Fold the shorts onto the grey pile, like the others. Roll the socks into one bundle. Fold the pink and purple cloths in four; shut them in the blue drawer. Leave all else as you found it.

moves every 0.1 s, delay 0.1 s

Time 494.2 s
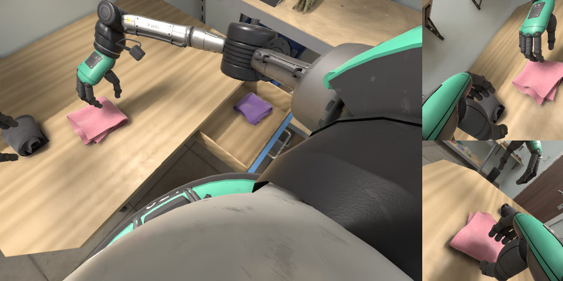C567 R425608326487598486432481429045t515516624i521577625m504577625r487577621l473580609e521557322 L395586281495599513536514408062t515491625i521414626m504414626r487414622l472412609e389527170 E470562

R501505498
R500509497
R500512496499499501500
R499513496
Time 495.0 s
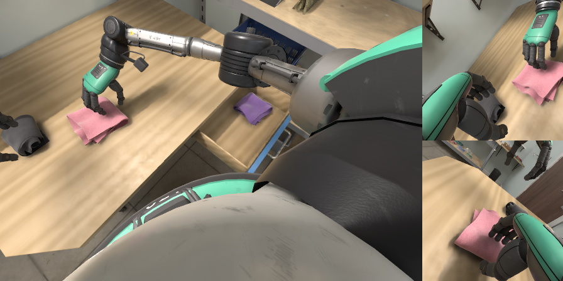C567 R425615324486598485433480428045t515516624i521577625m504577625r487577621l473580609e520560319 L395586281495599513536514408062t515491625i521414626m504414626r487414622l472412609e389527170 E470562

R498510498
R499508498
R499505499
hold
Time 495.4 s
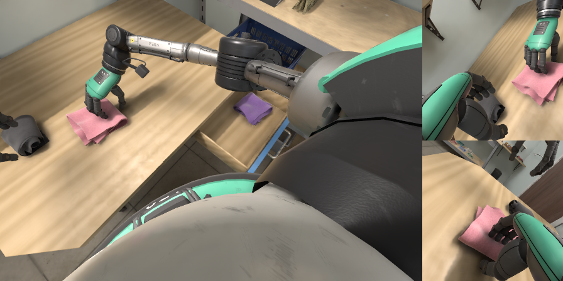C567 R424619323486598485434480428044t515517624i521576625m504576625r487577621l473579609e518561318 L395586281495599513536514408062t515491625i521414626m504414626r487414622l472412609e389527170 E470562

R500502500500500500500i499500500
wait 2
Rt500501500r500495500l500496500
R500501499t500507500i500497500m500499500r500494500l500494500
R500500499t501518497i500491499m500496499
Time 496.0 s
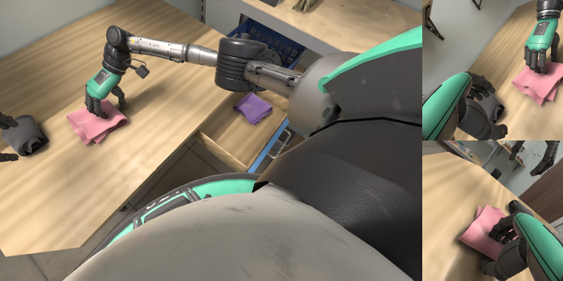C567 R424619323486598485434479428044t515517624i521576625m504576625r487576621l473578609e518561318 L395586281495599513536514408062t515491625i521414626m504414626r487414622l472412609e389527170 E470562

R500499500t502528492i500485497m500492498
Rt502526492i500484497m500491499r500496500l499497500
Rt501512497i500490498r500495500l499495500
Rt500504500i500492499m500494500r500494500l500494500
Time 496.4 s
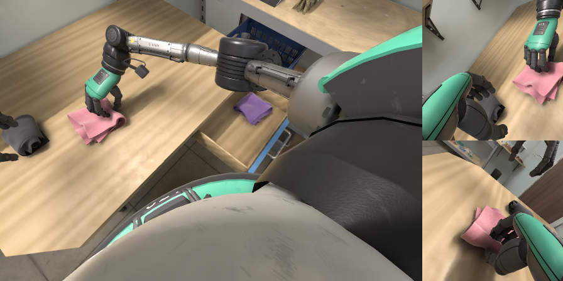C567 R424619323486598485434479428011t516542619i521566624m504569624r487570621l472572609e518561318 L395586281495599513536514408062t515491625i521414626m504414626r487414622l472412609e389527170 E470562

Rt500503500r500494500l500494500
Rt500503500m500495500r500495500
Rt500506498i500491498m501495499r500496500l500497500
Rt501508497i500491498m501494499r500496500l500498500
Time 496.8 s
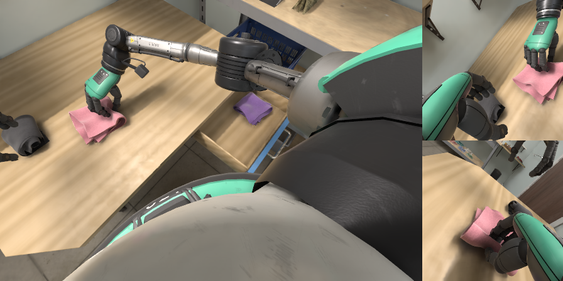C567 R423619323486598485434479428011t516539621i521564624m504566625r487564622l472565609e518561318 L395586281495599513536514408062t515491625i521414626m504414626r487414622l472412609e389527170 E470562

Rt501512495i500489497m500494498l500498500
Rt502517493i499486496m500493498l500498500
Rt502519492i499485495m500492498r500497499
Rt502520491i499484495
Rt502521490i499483494m500491497r501497499l500498500
Rr501497500
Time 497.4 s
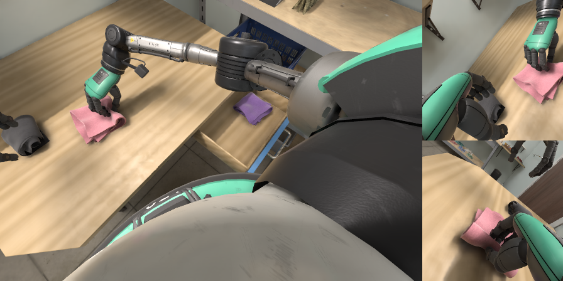C567 R423618323486598485434479428007t516541621i521563625m504563625r487562622l473562609e518561318 L395586281495599513536514408062t515491625i521414626m504414626r487414622l472412609e389527170 E470562

Rt503521490i500482494m501491497r500496500l500498500
hold
Rt503522490m501491497l500499500
Rm500491497l500499500
Ri498481493m500490497r501497499l500499500
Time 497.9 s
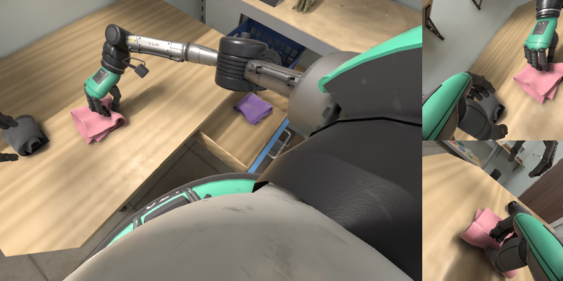C567 R423618323486598485434479428006t517542621i521563625m504562625r487560623l473559609e518561318 L395586281495599513536514408062t515491625i521414626m504414626r487414622l472412609e389527170 E470562

Rr501496499
Rt502523489l500499500
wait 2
R500500500
R499496498
R497490497501500498500i500480493
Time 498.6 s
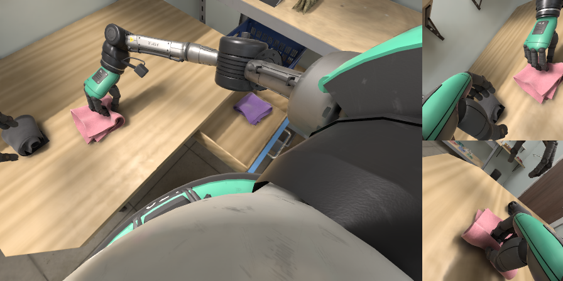C567 R423618323486598485434479428006t516542621i520563625m504562625r487559623l473558609e518561318 L395586281495599513536514408062t515491625i521414626m504414626r487414622l472412609e389527170 E470562

R495484495502500498500r500497499l500499500
R494479493502500498500m501490496
R494477493502501498500t503524488r500497499
R494477493502501498500i501480493
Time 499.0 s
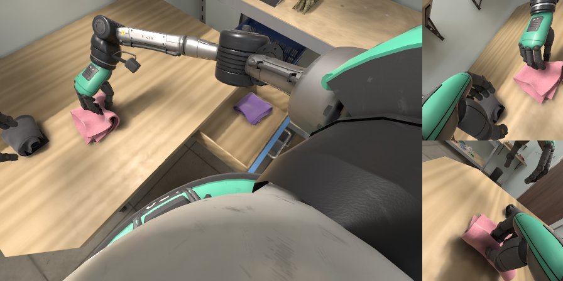C567 R422612321488598487433483427005t516541622i519563625m504561625r487558622l473558609e518559319 L395586281495599513536514408062t515491625i521414626m504414626r487414622l472412609e389527170 E470562

R494477492503501498500
R496477492503501498500
R498476494502502498500t502525488m500490496r500497499l500499500
R502477496502503498500i498480492
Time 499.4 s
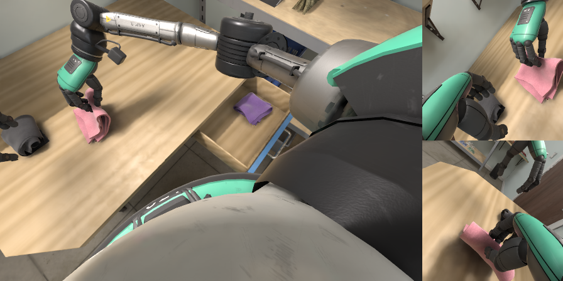C567 R420602318491599491432487428005t517541622i522562626m505561625r487558622l473557609e518554321 L395586281495599513536514408062t515491625i521414626m504414626r487414622l472412609e389527170 E470562

R505478497502504498500
R509479498502504498500t502526487m500490496r501497499
R510480499501503498500
R509485500501502498500
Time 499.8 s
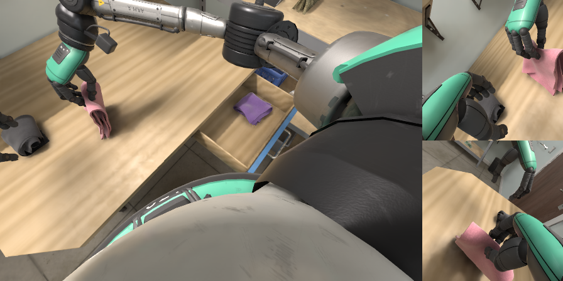C567 R422594317493600494428491431005t517541622i522562626m504561625r487557622l473556609e521551324 L395586281495599513536514408062t515491625i521414626m504414626r487414622l472412609e389527170 E470562

R506489501l500499500
R503495500500501499500r500497499
R501498500
hold
